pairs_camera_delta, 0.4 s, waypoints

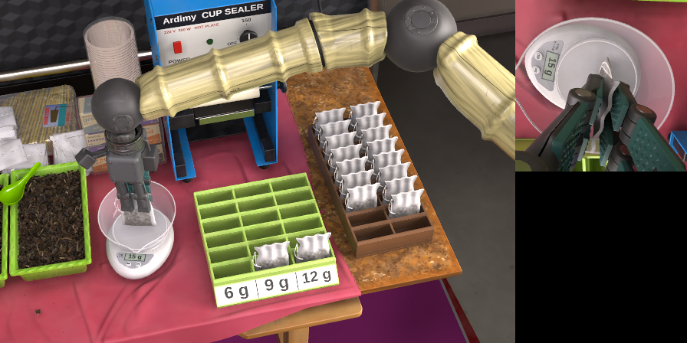R -216 49 1528, 1 67 75, 8 -74 66, 10. Base. Camera 1274, -2 -67 -74

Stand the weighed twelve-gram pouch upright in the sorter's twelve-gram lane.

position x=+4 y=-24 z=-28 rotation rx=+0.4 ry=+0.1 rz=-0.1 grip=-4 | base forward=+0 left=+0 turn_left=+0.0
